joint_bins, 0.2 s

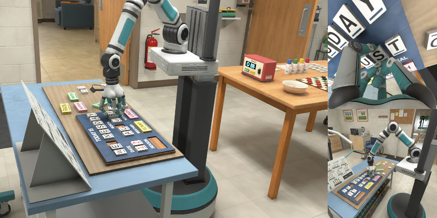R joints -34 40 109 12 32 -165, 454 301 49, -8 8 -99, -99 -15 6, 35, tips 0 -37 147, -20 7 93, 11 16 148, -12 16 148, 13 4 122. Torso joints 698. Base. Camera 769 1767 684, -33 -87 -37, -94 33 7

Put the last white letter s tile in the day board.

122 127 130 107 123 152 33 128 128 128 128 128 128 128 128 128 128 128 128 128 128 128 128 128 128 128
